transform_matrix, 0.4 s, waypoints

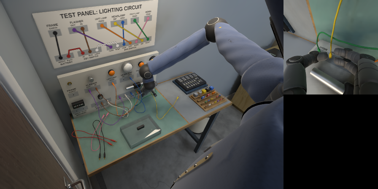R 826 -411 77, 50 -45 -74, 18 89 -42, 16, tips 0 -19 158, 15 18 160, -15 20 161. Base. Camera 110 247 912, 57 -47 -68, -62 -79 3
matrix: -0.847 0.181 0.499 0.826 -0.074 0.891 -0.449 -0.411 -0.526 -0.417 -0.741 0.077; gripper: 0.016; thumb: 0.000 -0.019 0.158; index: 0.015 0.018 0.160; middle: -0.015 0.020 0.161
base: 0.000 0.000 0.000

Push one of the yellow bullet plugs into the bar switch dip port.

matrix: -0.848 0.174 0.501 0.825 -0.078 0.894 -0.442 -0.411 -0.524 -0.414 -0.744 0.077; gripper: 0.015; middle: -0.015 0.018 0.160
